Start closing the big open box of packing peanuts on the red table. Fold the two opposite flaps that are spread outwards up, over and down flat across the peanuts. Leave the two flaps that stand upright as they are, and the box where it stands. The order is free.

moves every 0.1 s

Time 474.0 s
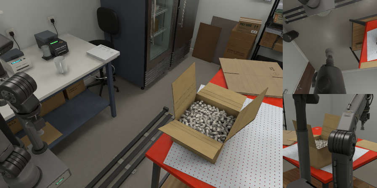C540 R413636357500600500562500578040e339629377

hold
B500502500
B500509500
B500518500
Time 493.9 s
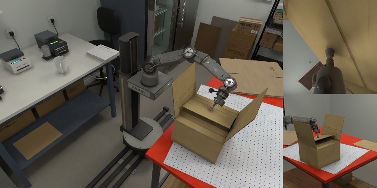C540 R609720469444571458561570537040e589673562

R498522497504501496500e501506495
R499513498502500497500
R500505500
R499502500
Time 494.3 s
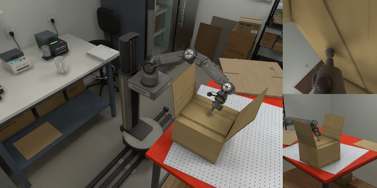C540 R608726468447575461565566539040e589675560

hold
hold
R500490500500500499500
R500479500
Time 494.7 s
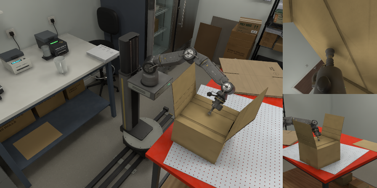C540 R608725468447576461565565539040e589674560

R499468500499500498500
R499462500498499498500
R498456500497499498500
R497453500497499498500
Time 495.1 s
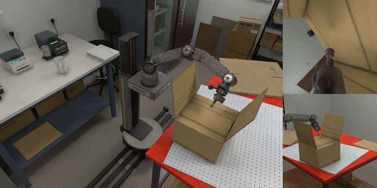C540 R608709468450576459567564538040e585667562

R496451500496499498500
R495450501496499498500
R495450503496499498500
R494450503495499498500
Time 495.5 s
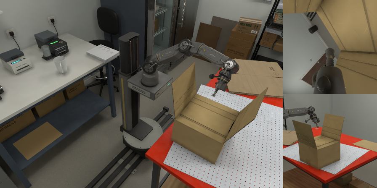C540 R606687468453575453568564535040e580660563

R493450504495498498500
R492453504495498499500e491490504
R493461504496499499500e494493503
R496472503497499499500
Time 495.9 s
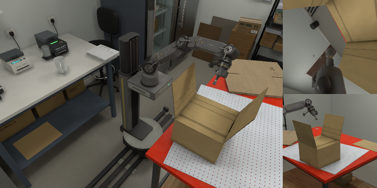C540 R603667470456573447569565533040e576655565

R498485501
R499496501
hold
hold
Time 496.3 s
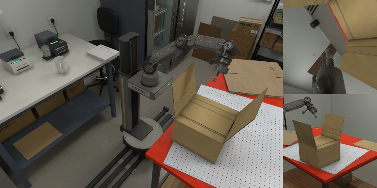C540 R602663471457572446569565532040e575653565

hold
hold
hold
hold
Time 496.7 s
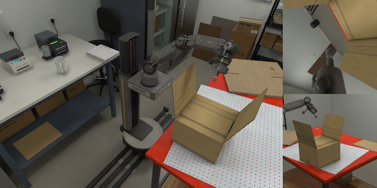C540 R602663471457572446569565532040e575653565

hold
hold
hold
hold
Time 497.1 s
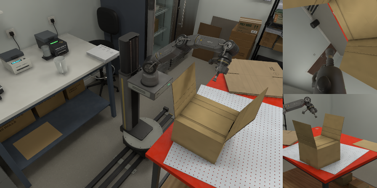C540 R602663471457572446569565532040e575654565

done
